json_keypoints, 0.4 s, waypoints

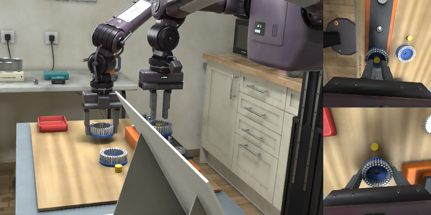R 585 -158 44, 0 0 -100, -100 1 0, 75. L 463 20 138, 0 0 -100, 100 -1 0, 23. Base. Camera 828 1040 435, -33 -91 -25, -94 33 5
{"right": {"points": [585.9, -158.5, 164.0, 632.7, -158.9, 43.8, 537.9, -157.7, 44.2]}, "left": {"points": [462.8, 19.2, 257.8, 484.3, 19.4, 137.8, 441.8, 20.0, 137.8]}, "base": [0.0, 0.0, 0.000]}

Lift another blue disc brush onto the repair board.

{"right": {"points": [584.8, -157.1, 143.8, 640.9, -158.2, 23.9, 529.1, -156.9, 23.7]}, "left": {"points": [462.1, 18.8, 256.6, 483.7, 19.0, 136.6, 441.2, 19.5, 136.5]}}
